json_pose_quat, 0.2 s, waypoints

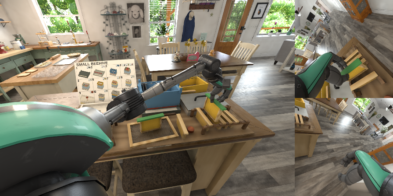R 382 -405 1271, -1 0 -100, 100 0 -1, 28, tips 15 26 124, 24 68 126, 6 68 125, -10 40 66, -21 39 60. L 647 161 1084, 10 14 -99, -79 62 1, 16, tips 15 -30 124, 23 -61 126, 7 -61 126, -10 -41 57, -21 -40 52. Base. Head 45 32. Camera 81 63 1420, 58 59 -55, 70 -71 -3
{"right": {"position": [0.382, -0.405, 1.271], "rotation": [0.003, -0.708, -0.706, 0.002], "gripper": 0.028, "thumb": [0.015, 0.026, 0.124], "index": [0.024, 0.068, 0.126], "middle": [0.006, 0.068, 0.125], "ring": [-0.010, 0.040, 0.066], "little": [-0.021, 0.039, 0.060]}, "left": {"position": [0.647, 0.161, 1.084], "rotation": [0.073, -0.435, 0.896, 0.042], "gripper": 0.016, "thumb": [0.015, -0.030, 0.124], "index": [0.023, -0.061, 0.126], "middle": [0.007, -0.061, 0.126], "ring": [-0.010, -0.041, 0.057], "little": [-0.021, -0.040, 0.052]}, "base": [0.000, 0.000, 0.000], "head": [0.777, 0.558]}

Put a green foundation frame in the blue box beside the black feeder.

{"right": {"thumb": [0.014, 0.025, 0.124], "index": [0.024, 0.067, 0.125], "ring": [-0.010, 0.040, 0.065]}, "left": {"position": [0.646, 0.165, 1.113], "gripper": 0.001, "thumb": [0.016, -0.039, 0.122], "index": [0.023, -0.056, 0.125], "middle": [0.006, -0.056, 0.124], "little": [-0.021, -0.041, 0.051]}}
